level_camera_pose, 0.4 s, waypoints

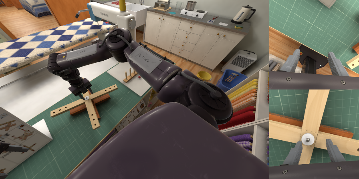R -325 531 333, 0 100 0, 66 0 75, 54. L -412 393 -22, 0 100 0, 27 0 96, 62. Base. Head -44 54. Camera 657, 0 81 59, 100 0 0
R419633333500600500566500575054 L397598245500600500527500596062 B500500500 E500500

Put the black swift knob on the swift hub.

R449623352501600500572499570058
